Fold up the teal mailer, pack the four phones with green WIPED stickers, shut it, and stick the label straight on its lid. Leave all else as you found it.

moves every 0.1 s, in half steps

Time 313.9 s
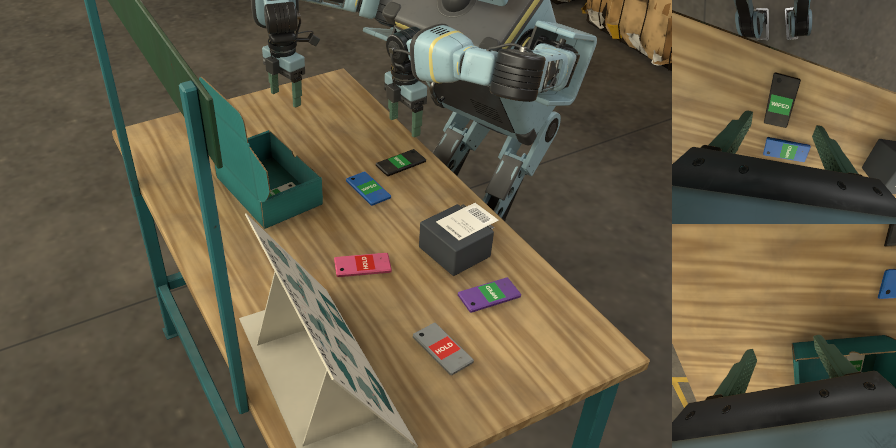C540 R461760684500600499566500425081e452710761 L533768656501600500552499415084e583701600

R513496624502492499504e515520617 L490530510
R511494622502492499500
R513496624502490499500 L502500499
R509498592
R503500542
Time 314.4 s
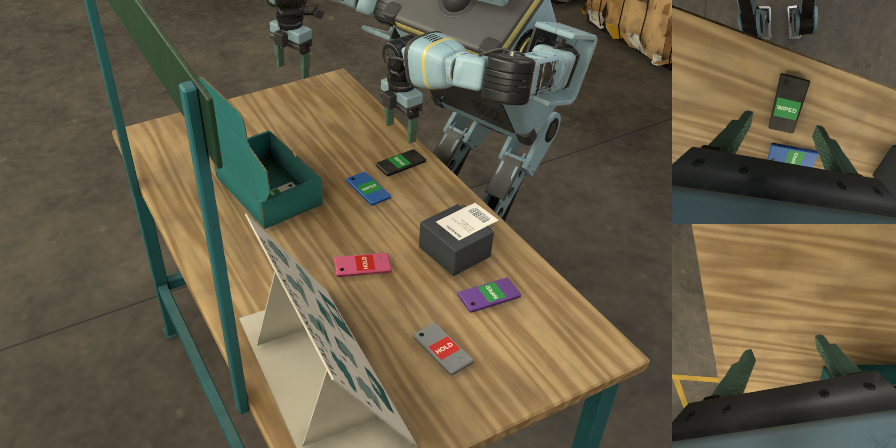C540 R464758715499600499571500430085e458719791 L532772658501600500552500415084e581703601

hold
hold
hold
hold
L504538495500502500496
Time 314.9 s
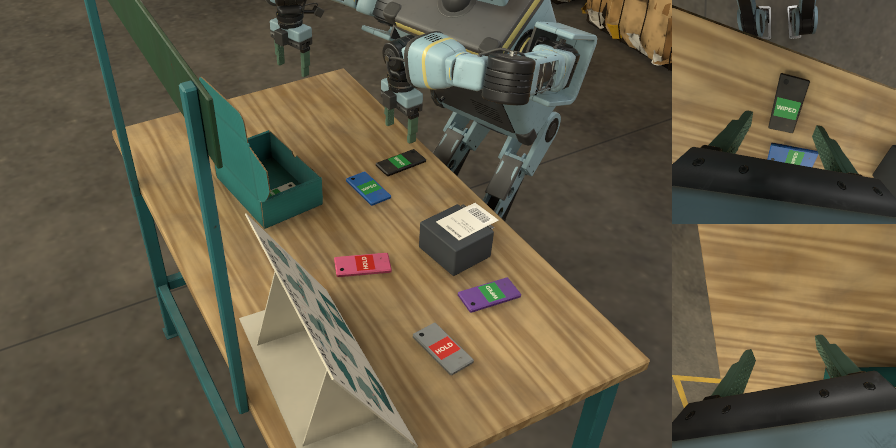C540 R464758716500600500572500430085e458719791 L532772658501600500552500415084e581703601

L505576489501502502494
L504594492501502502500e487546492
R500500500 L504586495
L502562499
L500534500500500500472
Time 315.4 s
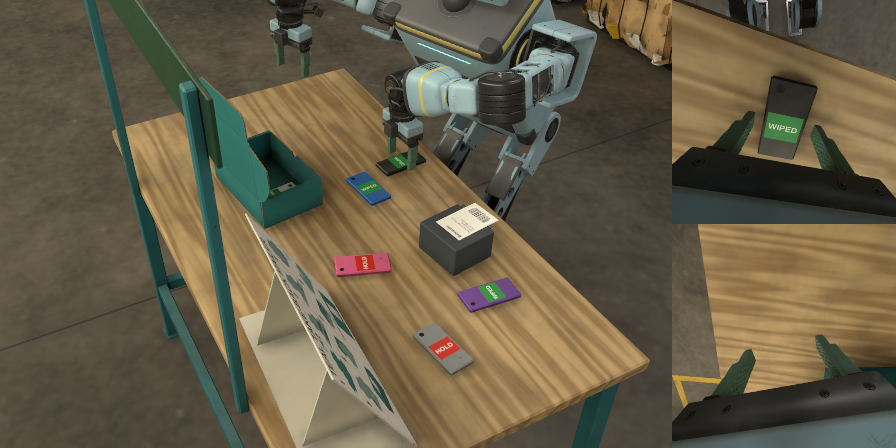C540 R464758716500600500572500430085e458719791 L533792656500600500551500414078e578713599

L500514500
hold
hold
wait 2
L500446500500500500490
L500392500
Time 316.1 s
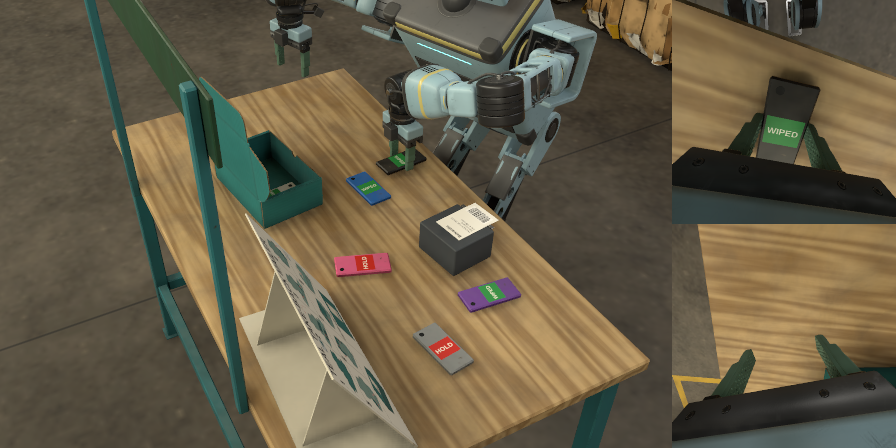C540 R464759716500600500572500430085e458719791 L533790656500600500551500414057e579713599

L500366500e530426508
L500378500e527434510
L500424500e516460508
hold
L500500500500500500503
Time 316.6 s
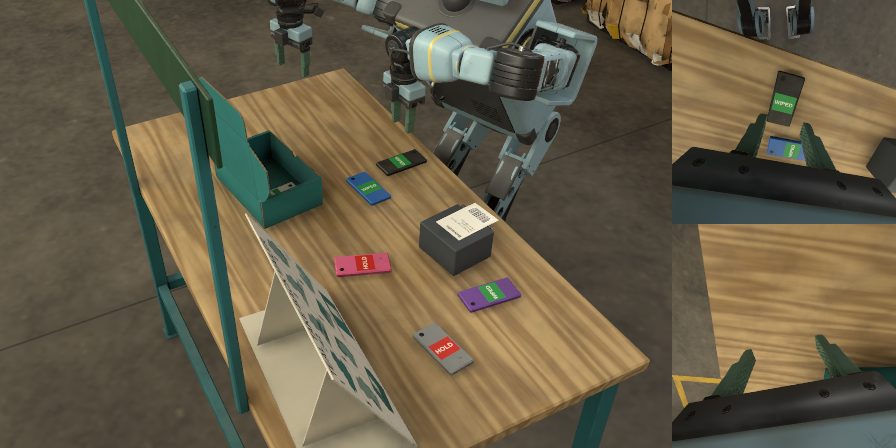C540 R464758716500600500572500430085e458719791 L533766656500600500551500414047e585699600

hold
hold
L501522502500504500529
L503546500500508500500
L502564499
